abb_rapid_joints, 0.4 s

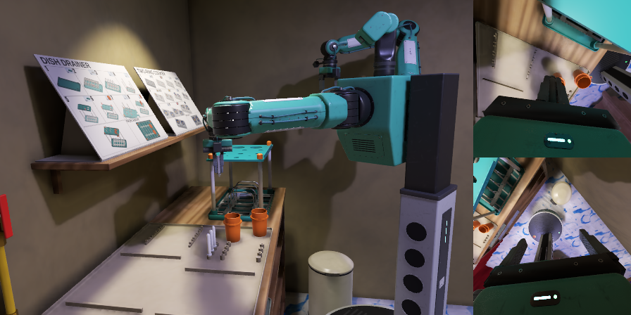R joints 162 37 -131 120 -39 79 -123, 399 -178 525, 0 0 -100, 0 -100 0, 110. L joints 88 79 -90 114 88 -88 -5, 482 446 253, 0 0 -100, -64 -77 0, 12. Torso joints 701. Base. Camera -530 1232 546, 74 -64 -19, -66 -75 -4
T_ROB_R: MoveAbsJ [162.1,37.0,-131.5,120.4,-38.6,79.0,-123.3], vmax, fine, tool0;
T_ROB_R: g_MoveTo 110.0;
T_ROB_L: MoveAbsJ [87.6,79.4,-90.1,114.1,88.3,-87.8,-4.8], vmax, fine, tool0;
T_ROB_L: g_MoveTo 11.5;
Set_torso [700.6];
Set_base [0.0,0.0,0.0];

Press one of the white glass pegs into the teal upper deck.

T_ROB_L: MoveAbsJ [91.8,67.1,-85.6,108.7,92.4,-95.4,1.0], vmax, fine, tool0;
T_ROB_L: g_MoveTo 6.5;
